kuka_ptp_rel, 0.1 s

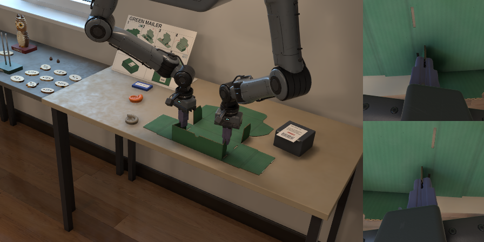R joints -8 23 -54 89 -12 -63 54, 195 -98 63, 3 0 -100, 25 -97 1, 2. L joints -7 24 -54 89 -15 -63 54, 199 102 63, 3 0 -100, -28 -96 0, 2. Torso joints 750. Base. Camera -1133 -727 973, 73 46 -50, 55 -83 5

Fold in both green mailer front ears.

R: PTP_REL {A1 -1.14, A2 -0.22, A3 1.50, A4 0.31, A5 1.18, A6 0.08, A7 1.80}
R: GRIP(0.3)
L: PTP_REL {A1 -1.26, A2 -0.34, A3 2.00, A4 0.24, A5 0.49, A6 -0.04, A7 1.82}
L: GRIP(0.2)
